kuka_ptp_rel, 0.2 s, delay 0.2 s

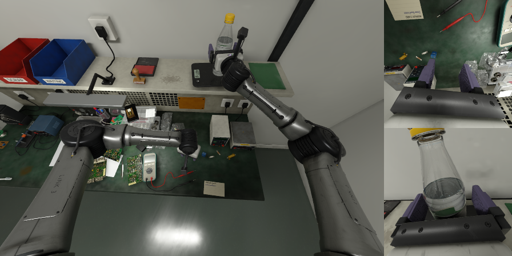R joints 72 26 -64 83 -4 -46 -110, 770 -126 583, 99 13 1, 13 -99 -1, 94. L joints 77 19 -104 103 73 -75 -112, 434 13 249, 0 -1 -100, 35 94 -1, 53. Torso joints 524. Base. Head 0 60. Camera 227 0 876, 50 0 -87, 0 -100 0

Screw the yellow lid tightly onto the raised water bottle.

R: PTP_REL {A1 -0.76, A2 1.80, A3 0.12, A4 4.40, A5 0.17, A6 -2.50, A7 0.03}
